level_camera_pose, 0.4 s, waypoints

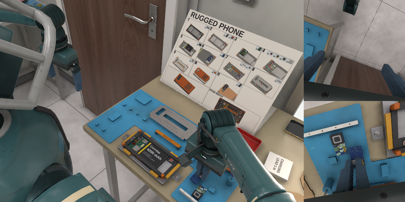R 160 624 381, 0 100 0, -74 0 68, 7. L -263 513 644, -1 100 1, -84 -1 54, 110. Base. Camera 1495, 2 68 73, 100 -3 0
R540656345500600500426500568007 L434628411499600501416499554110 B500500500

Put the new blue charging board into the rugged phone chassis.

R530651348504600499426504568005
